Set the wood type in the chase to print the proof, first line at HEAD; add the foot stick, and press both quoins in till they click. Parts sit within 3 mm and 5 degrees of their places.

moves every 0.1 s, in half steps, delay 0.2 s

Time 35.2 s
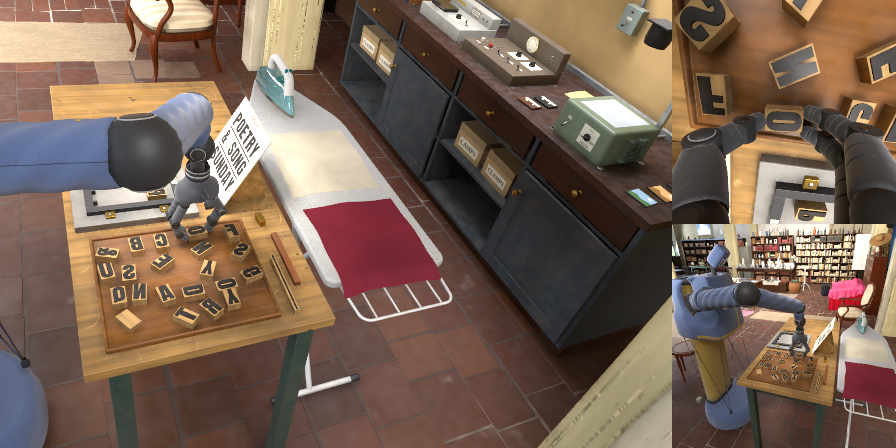C540 R456759527499600500413499451046t500465676i515534678m485533678e451630428

R480454517499502498500
R462454536e493474532
R439462560500504500500e492478555
R420478578498506501500e492492576
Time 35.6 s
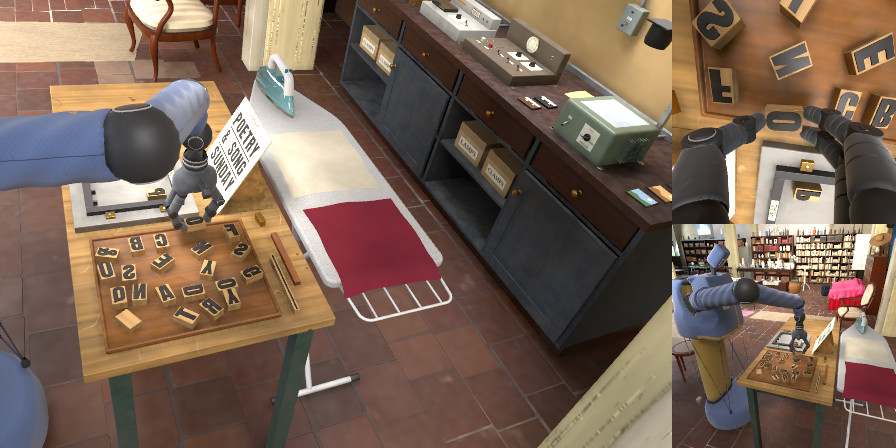C540 R451750533500600500412500452046t500465676i515533678m485533678e449624431

R408490589498508501500e493508591
R406496593498508501500e488508598
R409500590500506500500
R415502584500506500500
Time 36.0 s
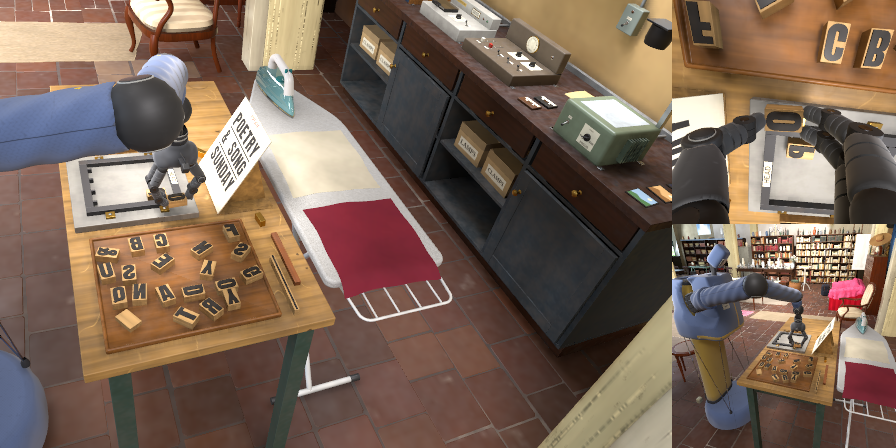C540 R432748552500600499410499457046t500465676i515533678m485533678e447623449

R429504567501506502500
R451506544
R473506524
hold
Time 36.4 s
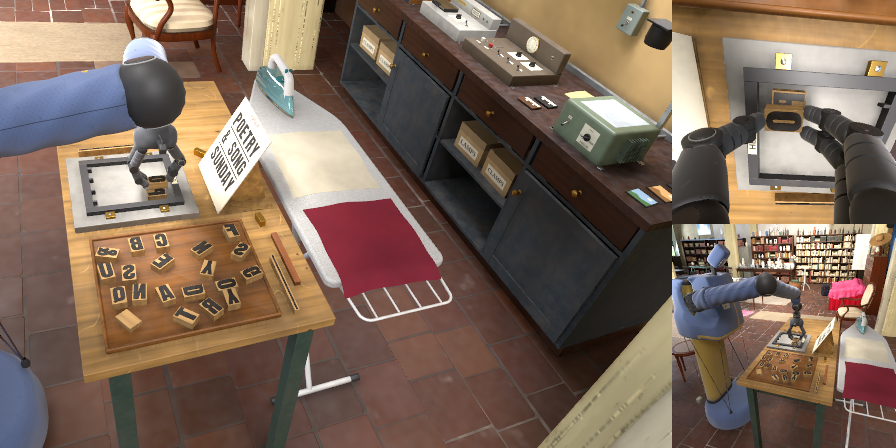C540 R420749565499600499408499460046t500465676i515533678m485533678e444626465

hold
hold
hold
R497508502499500498500
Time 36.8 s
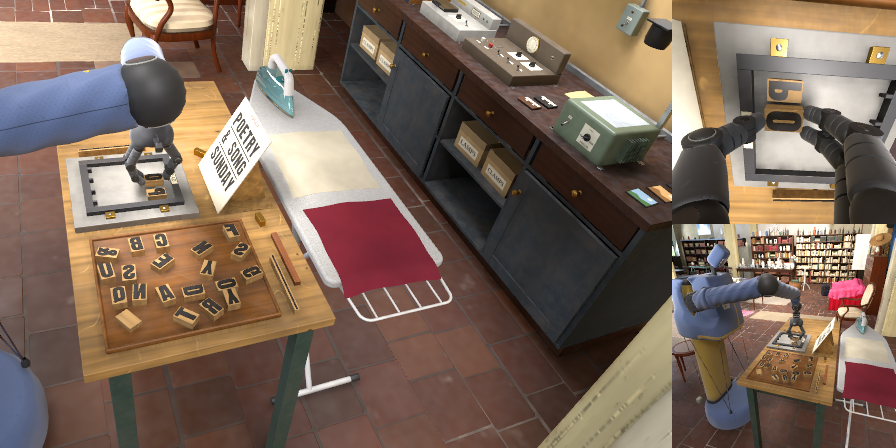C540 R419750565499600499408499460046t500465676i515533678m485533678e444627467

R498518504
R498524504e499512513
R497522502
R498514497
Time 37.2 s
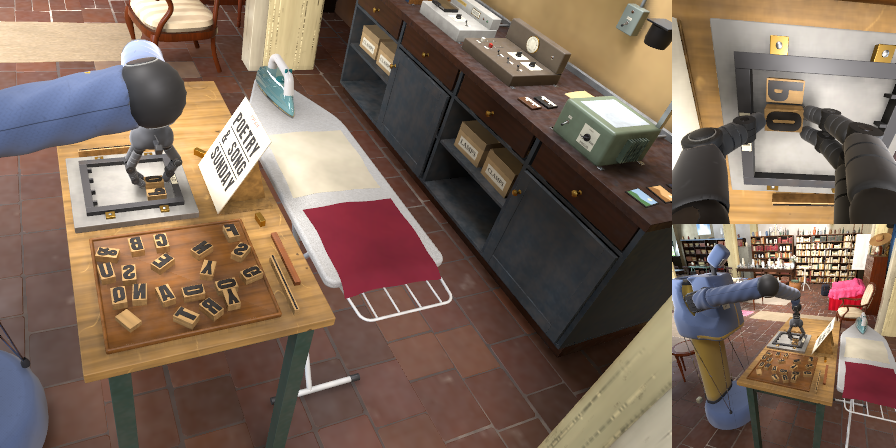C540 R419754566500600499408499460046t500465676i515533678m485533678e444628469

R500508493
R503502490
R502500489
R502500489
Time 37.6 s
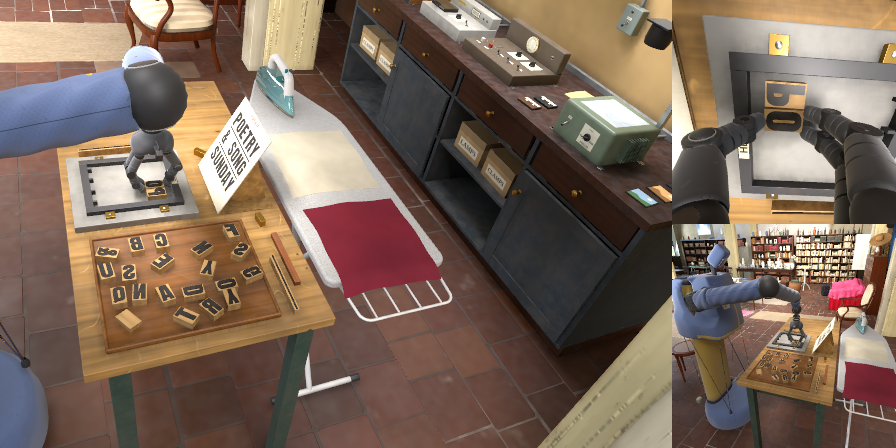C540 R420756564500600499408499460046t500465676i515533678m485533678e444629468

R501500492
hold
hold
hold
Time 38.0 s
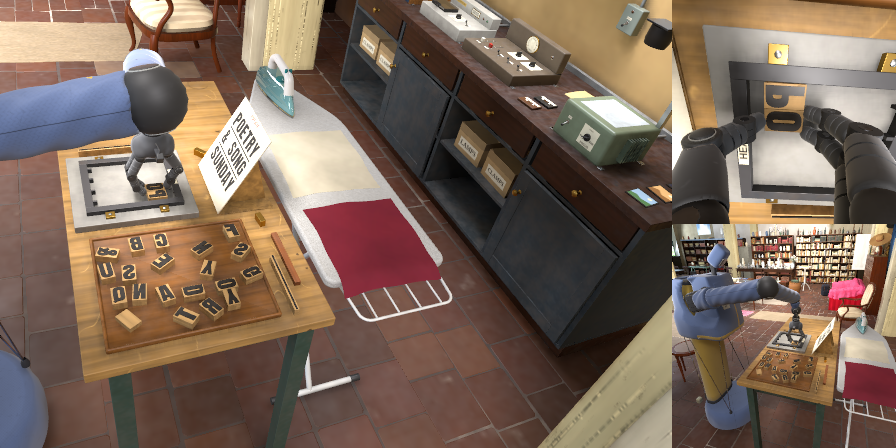C540 R420756562500600499408499460046t500465676i515533678m485533678e445630466

Rt500505499i500496500m500496500
Rt500499500i500499500m500499500
Rt500498500i500501500m500501500
Rt500497500i500503500m500503500
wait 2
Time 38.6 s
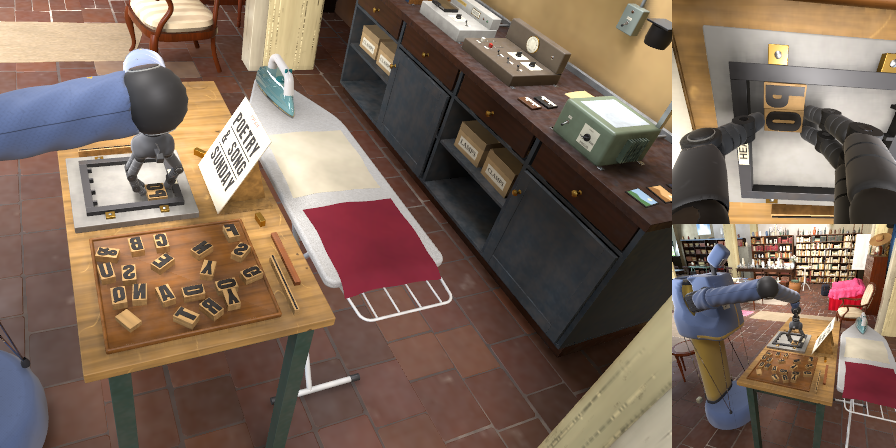C540 R421756562500600499408499460052t500462677i515536678m485536678e445630466

R497494502
R497486502
R499474496
R502466486498498501500m500501500
R507466468498492501500
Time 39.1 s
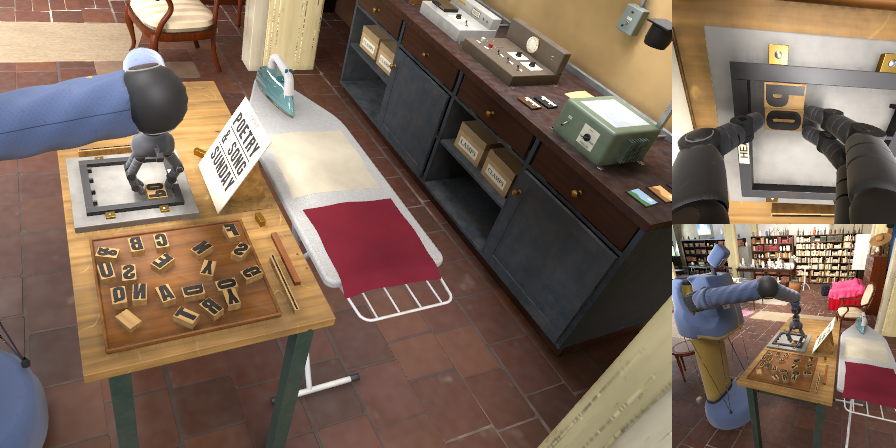C540 R420755562500600499408499460053t500461677i515537678m485537678e445628465

R516478442500484500500i500501500
R525490414500478500500e515484416
R534496388500472500500e515484392
R539496378500468500500e513486379
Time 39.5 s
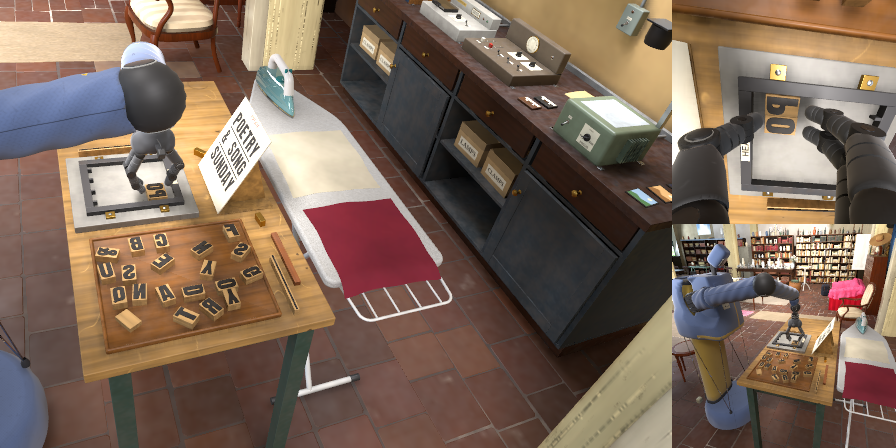C540 R423749553500600499412499452053t500461677i515537678m485537678e447623452

R539498370500466500500e509492369
R540496372500466500500e504496366
R540498369499466498500e496496366
R536500380499468498500e492500376
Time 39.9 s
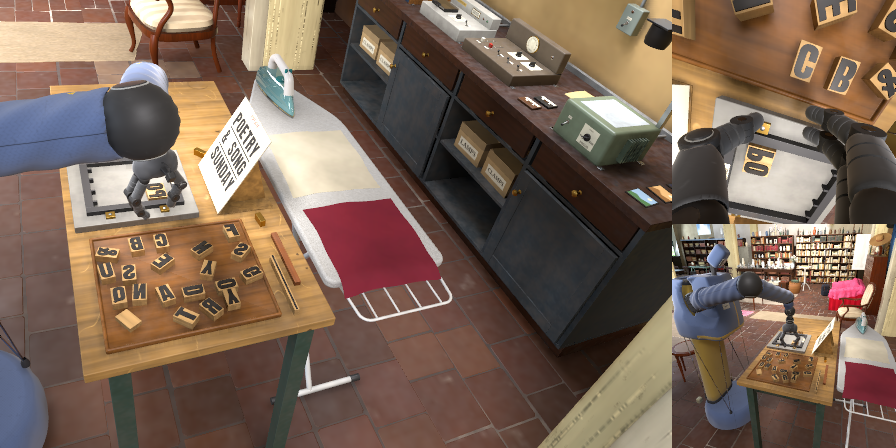C540 R432749526500600500426500433053t500461677i515537678m485537678e448621424

R531508398498472501500e490506395
R524514422498478501500
R514514451497486500500
R506510474
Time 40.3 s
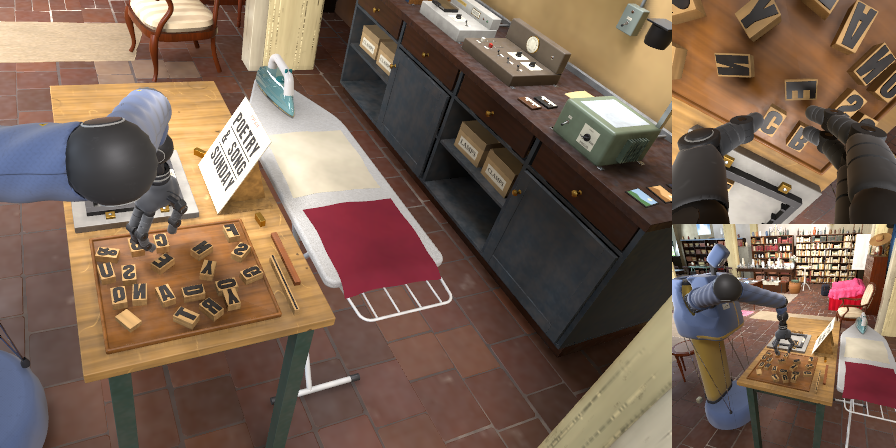C540 R440751499500600500445500417053t500461677i515537678m485537678e446621401

R501504492499498498500
hold
hold
R498506501500500500500t500498500i500502500m500502500
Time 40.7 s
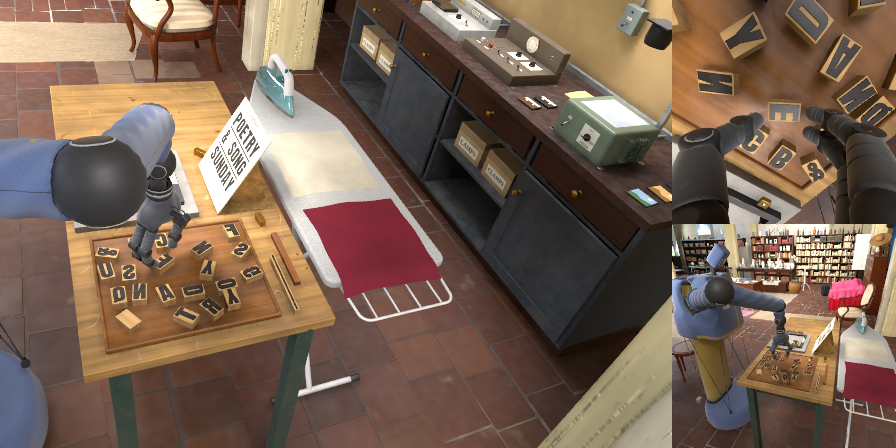C540 R441753496500600500447500415053t500461677i515537678m485537678e445622398

R500518500500498500500
R500526500
R498528501
R497522502
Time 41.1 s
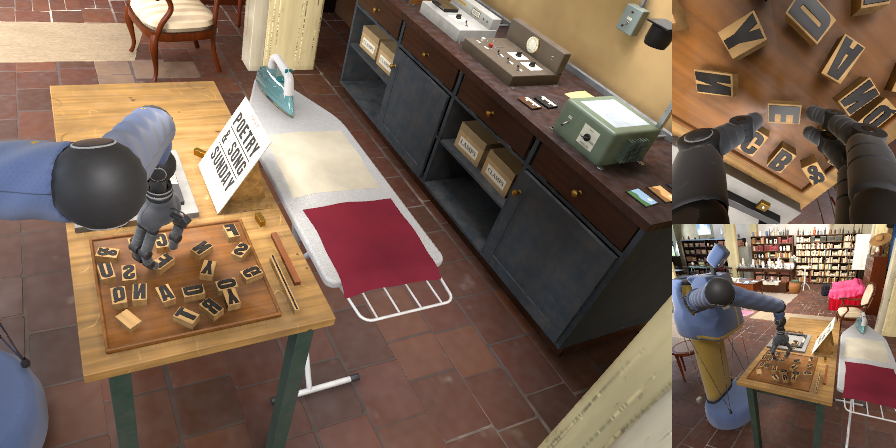C540 R441756495500600500448500415056t500460677i515539678m485539678e446625398

R497514502
R497506502
hold
hold
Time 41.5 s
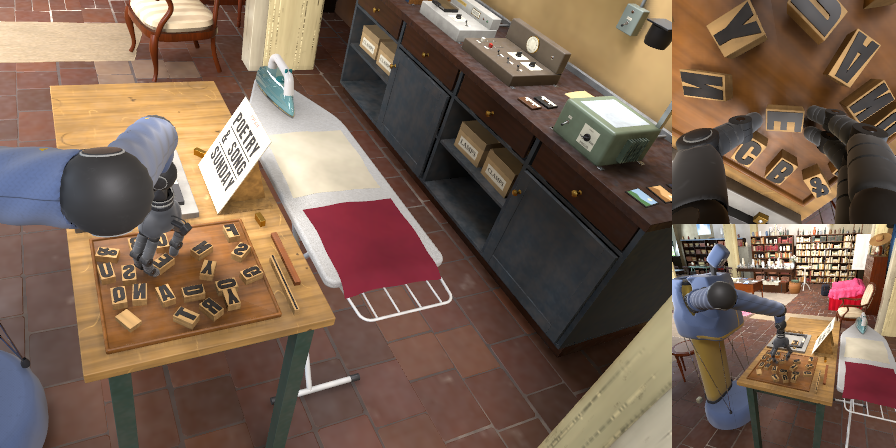C540 R441760496500600500448500415057t500460677i515539678m485539678e447627399

hold
Rt500508500i500491500m500492500
Rt500502500i500498500m500499500
Rt500505499i500496499m500496499
Rt500508498i500494498m500494498
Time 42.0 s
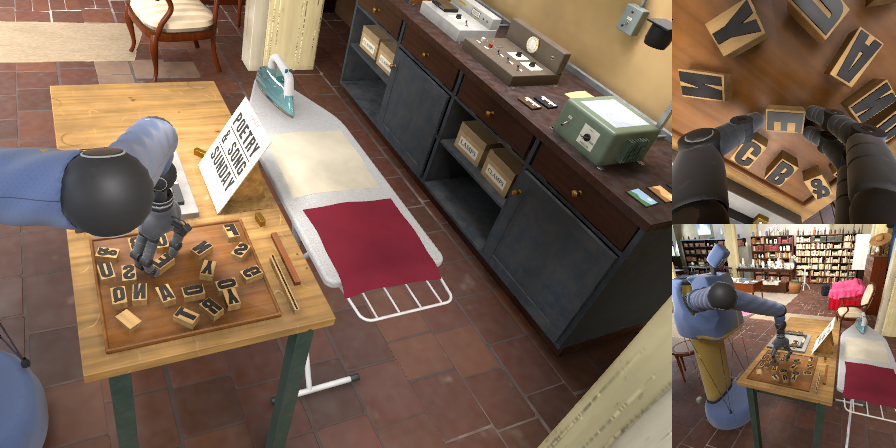C540 R441760496500600500448500415049t500464677i515535678m485535678e447627399

Rt500511497i500492498m500491498
Rt500509498
R497492500i500492499
R497484500m500493499
R496474508500502500500i500493499e496484501
R490462521500504500500
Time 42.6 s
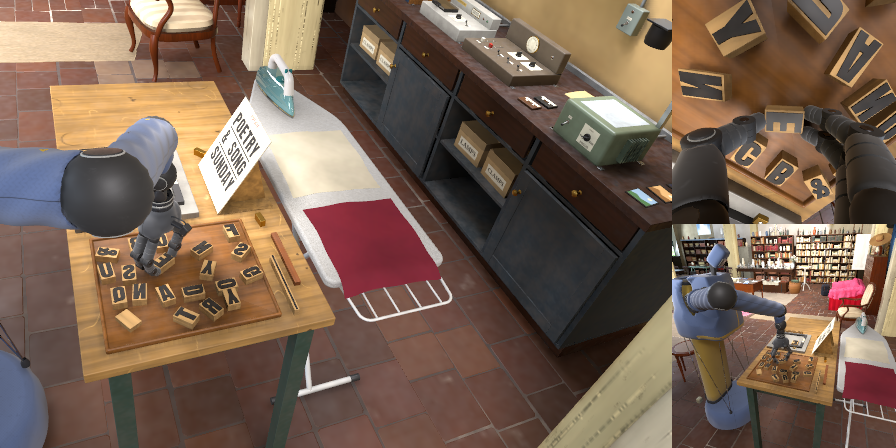C540 R441759496500600500448500415046t500465676i515534678m485534677e447627399

R483454541498510501500
R476452563498514501500
R471464584500520500500e505482577
R463478604500524500500e508492599
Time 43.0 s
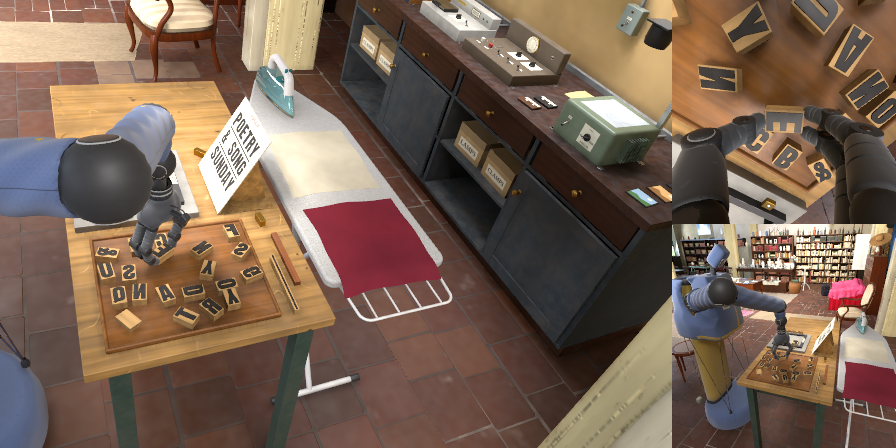C540 R439752502500600500444500417046t500465676i515534678m485534678e447621406

R458490617498528501500e508504616
R453496625500530500500e504510624
R455498624500530500500e499512620
R455498624501530502500e495518618
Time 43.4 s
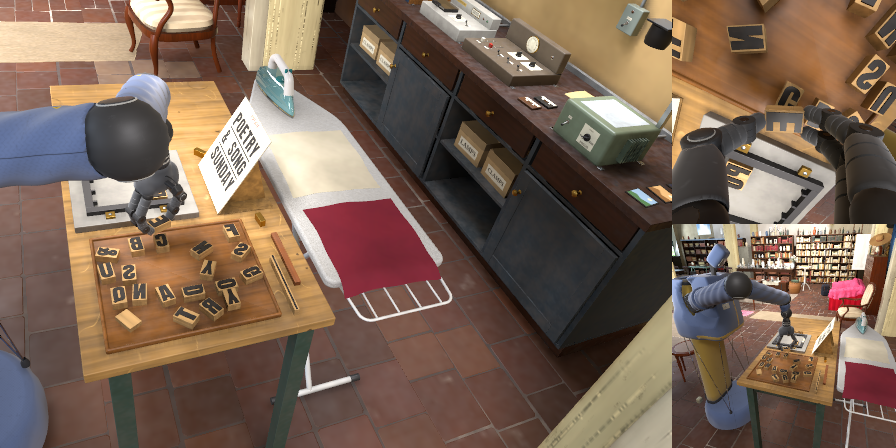C540 R432748525499600499429499430046t500465676i515534678m485534678e448620431

R456498621503528500500e488520616
R459496619502528499500
R461500605502526499500
R467502589502520499500
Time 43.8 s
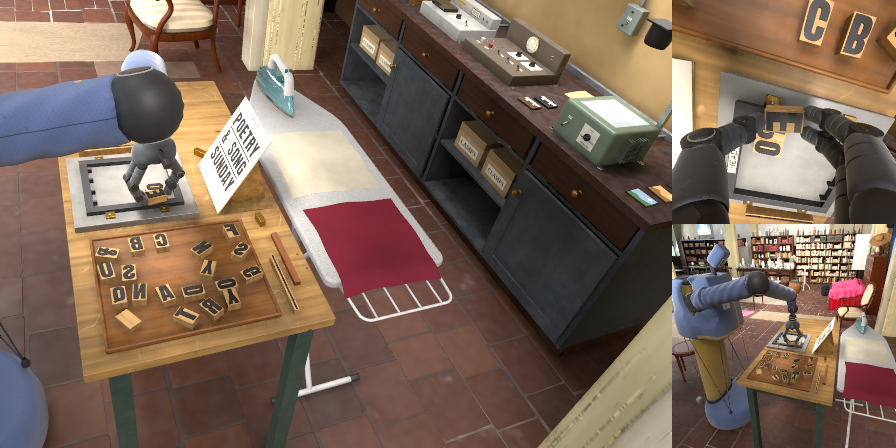C540 R422748554499600499414498449046t500465676i515534678m485534678e445623457

R477504565502514499500
R484506540502510499500
R489506520
R494502509500502500500
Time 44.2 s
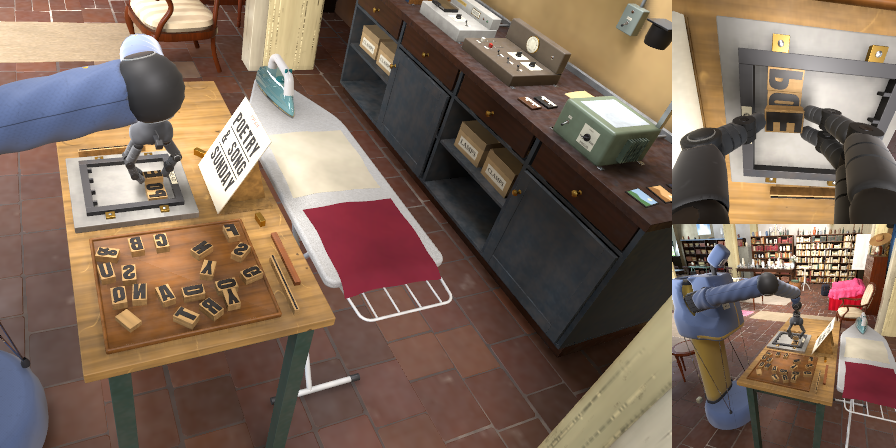C540 R418749569499600499409499459046t500465676i515534678m485534678e443627471

hold
hold
R497498500502500499500
hold
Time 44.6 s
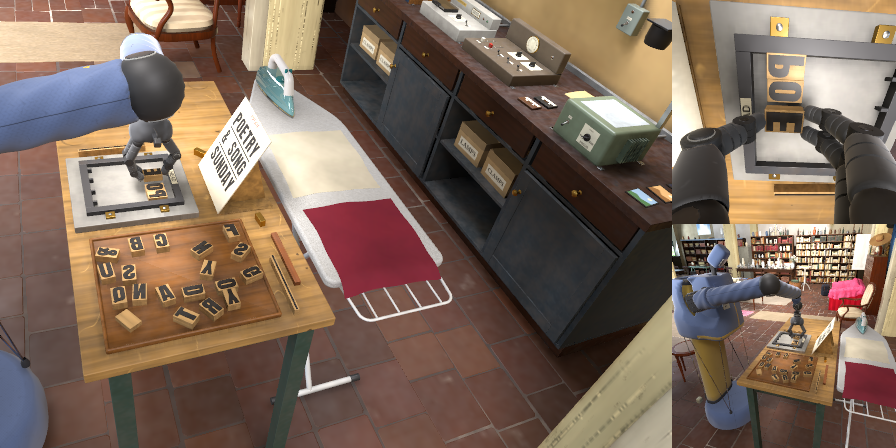C540 R417750570499600499408499461046t500465676i515534678m485534678e442627472

hold
R498506501
R500518503500498500500e499506508
R498524501e500514510
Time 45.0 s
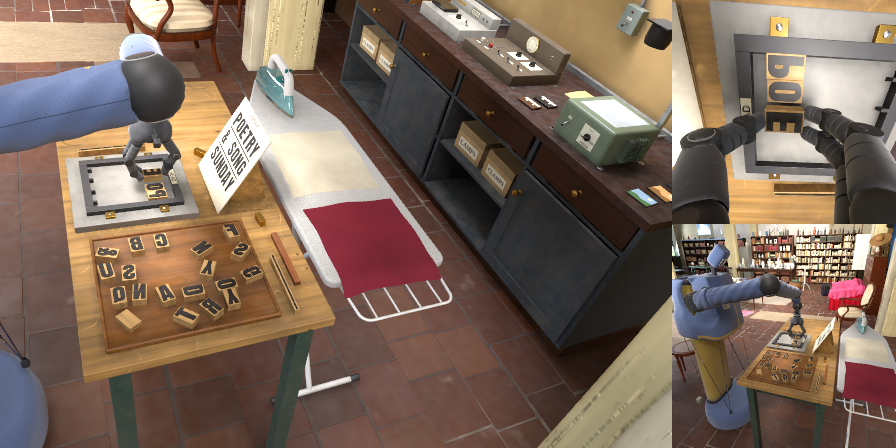C540 R417751570499600500408499461046t500465676i515534678m485534678e443628472

R497522502
R499516498
R499508496
R500504493
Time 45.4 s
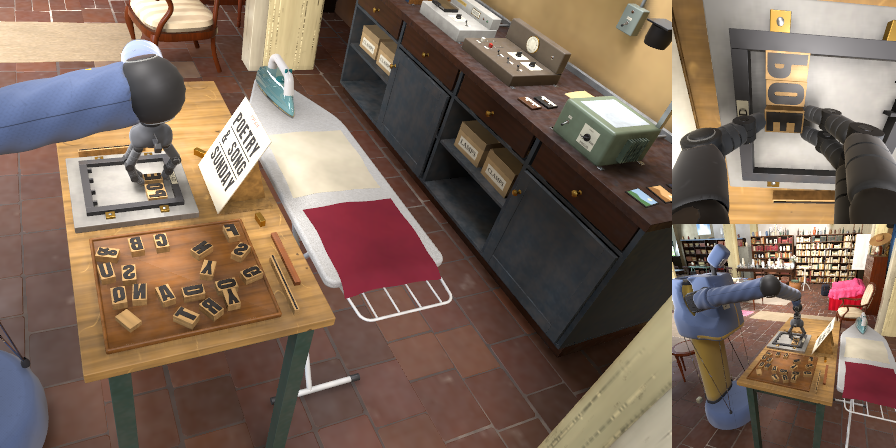C540 R417755570499600500408499460046t500465676i515534678m485534678e443630473

hold
R499500498
R499500498
R499500498
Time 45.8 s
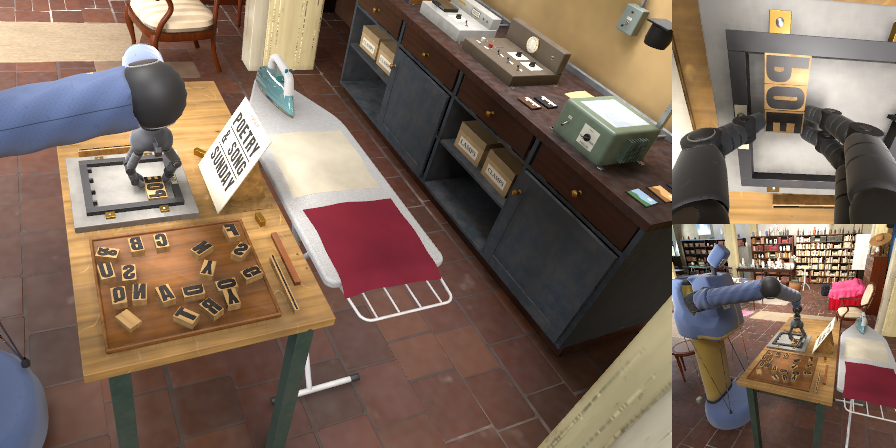C540 R418756570499600500408499460046t500465676i515534678m485534678e443631472

hold
hold
R498498501
hold
R497498500
hold
R498498501
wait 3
Rt500506499i500495499m500495499
Rt500502500i500499500m500499500
Rt500499500i500501500m500501500
Rt500498500i500502500m500502500
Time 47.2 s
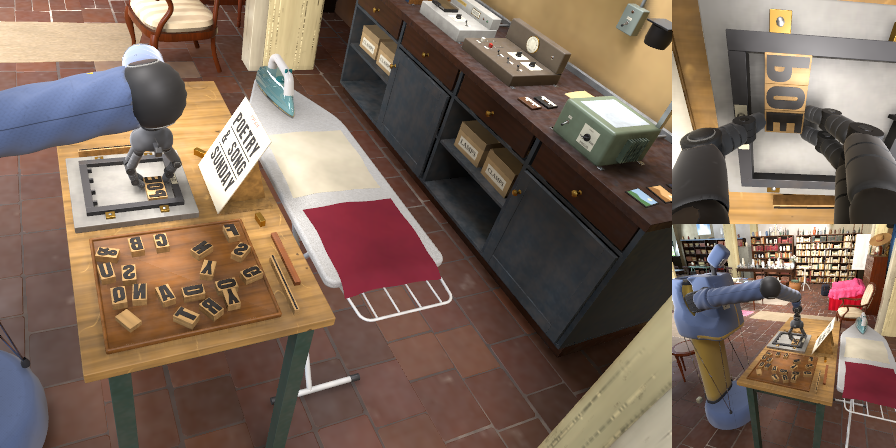C540 R418756570499600500408499460049t500464676i515535678m485535678e443631472

Ri500502500m500502500
hold
R497496500
R497490500t500498500
R499480498
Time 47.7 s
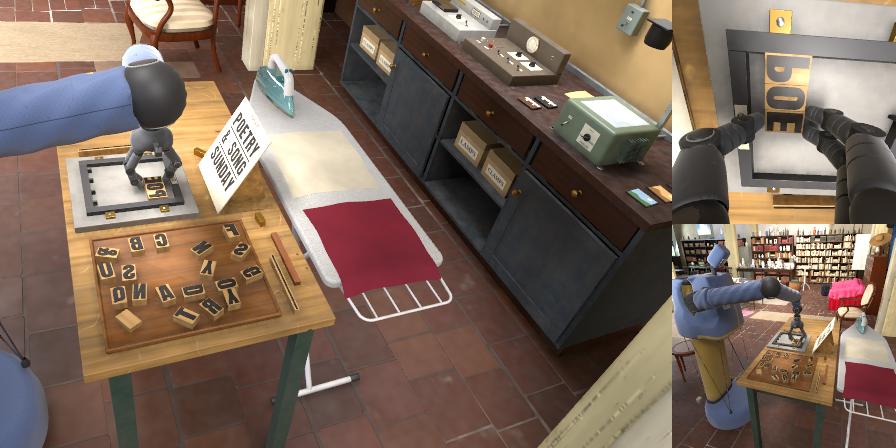C540 R418756569499600500408499460051t500463676i515536678m485536678e443631472

R498470497499498498500i500501500
R499466491499496498500
R505470482500490500500m500501500
R513480469500482500500
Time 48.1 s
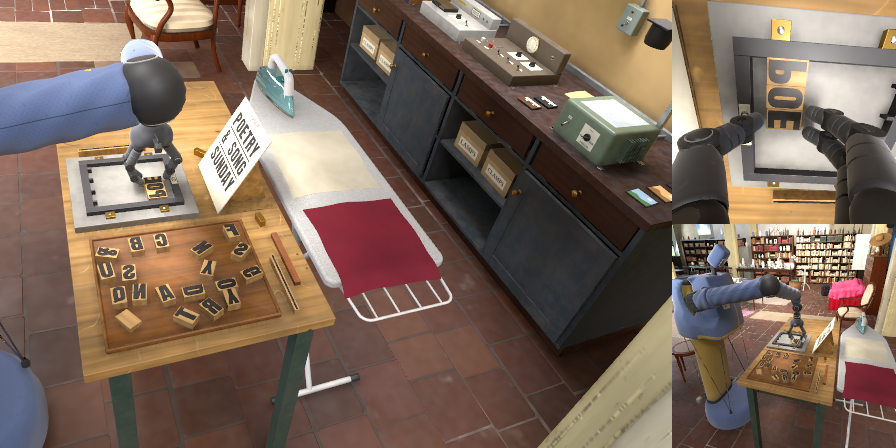C540 R418751568500600499409500459053t500462676i515537678m485537678e443627470

R520490452500472500500
R522496438498464501500
R531498422498454501500e513480428
R536498409500446500500e512476413
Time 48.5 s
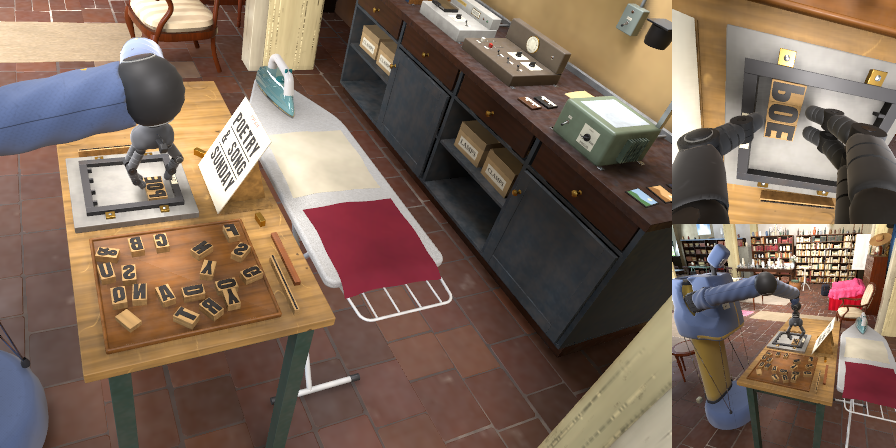C540 R422749559500600499418499442053t500462676i515537678m485537678e445624460

R541496395500440500500e513480396
R545496386500436500500e508480389
R548498381500432500500e503480383
R548498381500430500500
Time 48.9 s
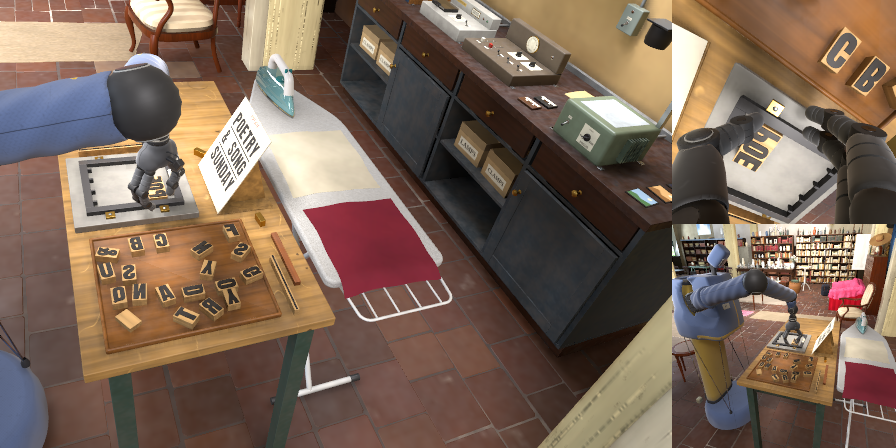C540 R431749536500600500451500413053t500462676i515537678m485537678e447618438

R548498381499430498500
R548496381499430498500e489488383
R550496380497430500500e483486385
R548498381497430500500e480492387
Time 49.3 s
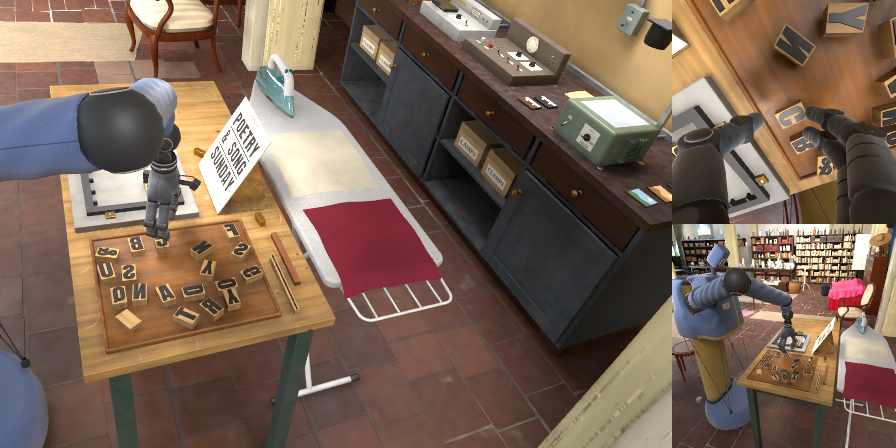C540 R442749510500600500502500400053t500462676i515537678m485537678e445614412

R548498381500430500500e474496386
R548496384500432500500e472506383
R544496389499434498500e476534385
R543498397497440500500e476536400
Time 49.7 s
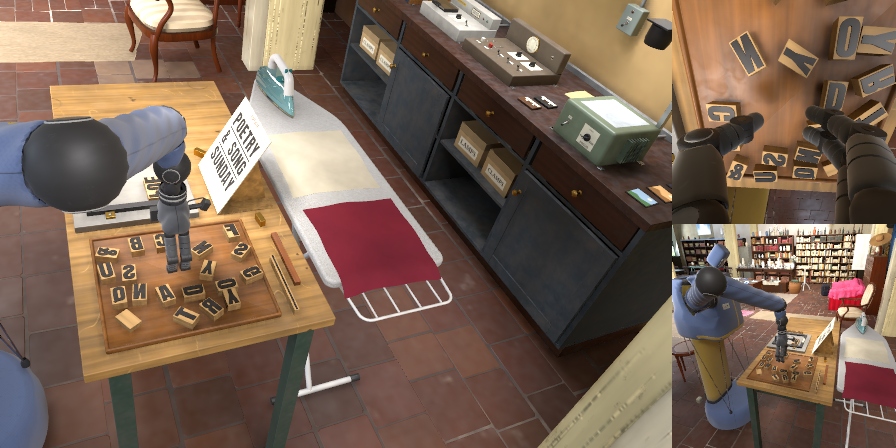C540 R454749481500600501556501417053t500462676i515537678m485537678e439613387

R538498408497446500500
R530500425497454500500
R523504442499464498500e486528452
R518510456499474498500e491542452
